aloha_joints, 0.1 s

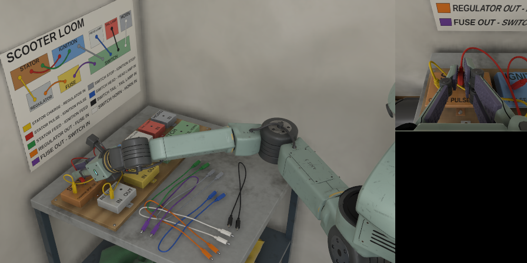R joints 35 94 -89 91 -132 55 60, 973 133 78, 82 15 -56, 18 -98 0, 10. Torso joints 579. Base. Camera 67 708 892, 53 -64 -56, -77 -64 -1
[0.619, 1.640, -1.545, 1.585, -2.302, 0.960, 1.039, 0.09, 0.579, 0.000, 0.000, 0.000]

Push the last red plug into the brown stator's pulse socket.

[0.634, 1.641, -1.547, 1.612, -2.284, 0.978, 1.041, 0.00, 0.578, 0.000, 0.000, 0.000]
